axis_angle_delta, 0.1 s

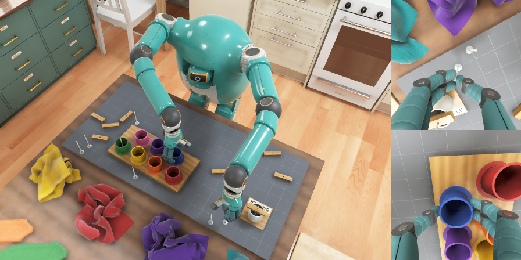R 527 118 67, 0 3 -100, 100 -1 0, 50, tips 0 -34 146, 12 33 147, -12 33 147. L 658 435 87, 10 4 -99, -50 -86 -8, 0, tips 0 7 146, 12 -7 147, -12 -6 147. Base. Camera 1129 569 1207, -52 -31 -79, -51 86 1

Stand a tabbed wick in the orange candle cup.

right position: 0.0 0.0 0.0; rotation: -1.00 0.03 -0.02 1.0; gripper: 5.4; thumb: 0.0 -0.3 0.0; index: 0.0 0.3 0.0; middle: 0.0 0.2 0.0
left position: 0.0 -0.2 0.2; thumb: 0.0 -0.4 -0.2; index: 0.0 0.3 -0.1; middle: 0.0 0.2 -0.1
base: 0.0 0.0 0.0
